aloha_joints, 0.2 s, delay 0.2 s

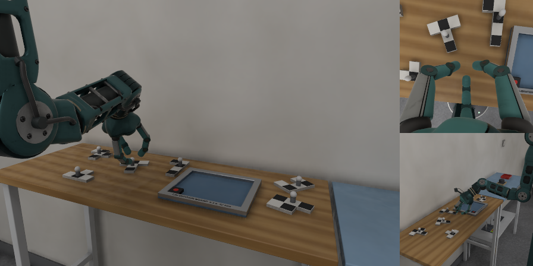R joints -27 -3 105 40 -61 105, 415 244 85, 37 20 -91, 0 -98 -21, 29, tips 0 -23 152, 20 11 153, -20 11 153. Torso joints 769. Camera 22 -394 328, 71 67 -24, 69 -72 1
[-0.479, -0.054, 1.829, 0.696, -1.059, 1.829, 0.20, 0.000, -0.023, 0.152, 0.020, 0.011, 0.153, -0.020, 0.011, 0.153, 0.769]

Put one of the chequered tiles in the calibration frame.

[-0.511, -0.055, 1.840, 0.717, -1.092, 1.803, 0.20, 0.000, -0.023, 0.152, 0.020, 0.011, 0.153, -0.020, 0.011, 0.153, 0.769]
